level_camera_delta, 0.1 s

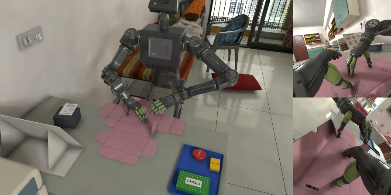R -41 908 1179, 3 100 -3, 93 -4 -37, 96, tips 16 -11 123, 21 104 125, 4 103 126, -12 105 122, -28 103 103. L 57 850 1168, -73 66 -17, 38 60 71, 96, tips 14 7 123, 21 -105 124, 4 -106 125, -12 -107 122, -28 -103 103. Base. Camera 1703, 1 55 84, 100 -3 0

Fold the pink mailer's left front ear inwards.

R500511504501501498488t507506501i500500500m499498500l500501500 L499501510502496501500t502499500i500500500m500500500r500500500l500499499 B500500500
